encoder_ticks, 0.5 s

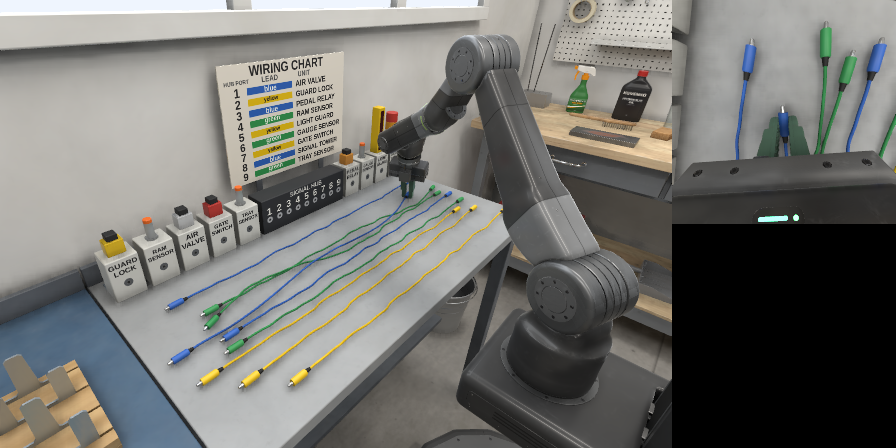R joints 22 53 69 -15 50 59, 614 -339 15, 8 -24 -97, -95 -30 0, 12. Torso joints 420. Base. Camera 16 627 556, 59 -63 -51, -72 -69 1
2298,2650,2829,1879,2612,2723,12,420,0,0,2048

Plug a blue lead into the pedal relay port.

2308,2556,2822,1947,2670,2445,0,420,0,0,2048
